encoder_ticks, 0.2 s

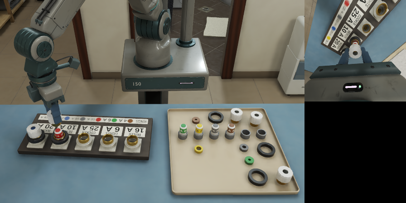R joints 25 29 -11 94 5 57 -165, 505 -288 137, 0 -1 -100, 79 62 -1, 36. Torso joints 472. Base. Camera 1145 -11 710, -77 0 -64, 1 100 -1
2332,2376,1928,3122,2110,2696,169,36,472,0,0,2048

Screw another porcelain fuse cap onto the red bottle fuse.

2338,2387,1932,3132,2111,2674,159,0,472,0,0,2048
